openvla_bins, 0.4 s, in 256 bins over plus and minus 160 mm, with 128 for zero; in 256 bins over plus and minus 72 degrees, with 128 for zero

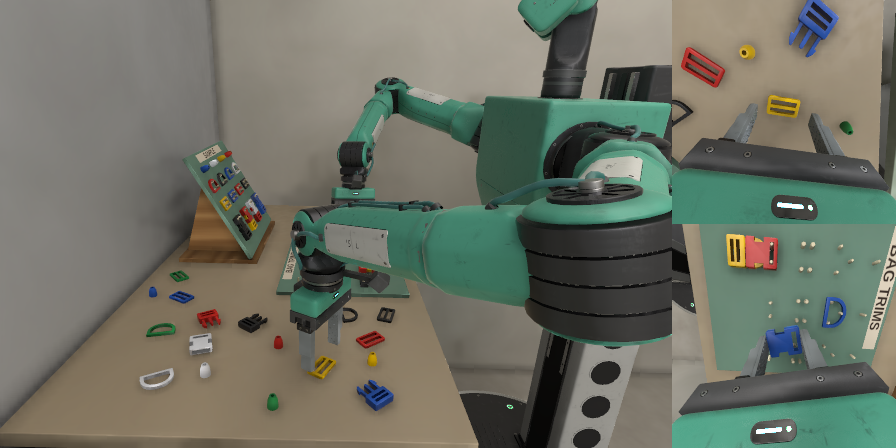R 44 22 1112, -3 99 15, -97 1 -23, 43. L -24 206 668, -2 95 32, -50 27 -82, 71. Base. Camera 453, 2 -94 -33

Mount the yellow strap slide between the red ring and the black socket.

154 132 158 125 148 131 76 128 128 128 128 128 128 165 128 128 128
